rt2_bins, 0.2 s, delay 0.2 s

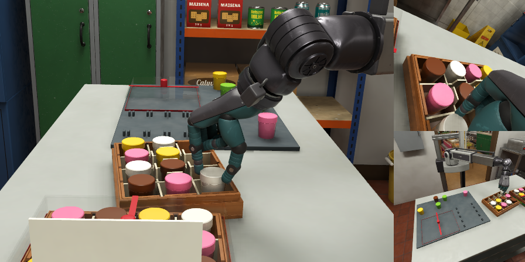R 723 362 944, 1 0 -100, 89 -46 1, 15, tips 15 21 122, 15 69 123, 7 33 70, -8 29 64, -17 31 56. Base. Camera 669 1034 1240, 11 -94 -33, -99 -12 3

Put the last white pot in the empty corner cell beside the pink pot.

0 128 128 128 128 128 128 203 128 127 128 128 130 128 128 128 128 129 128 128 129 128 128 128 128 128
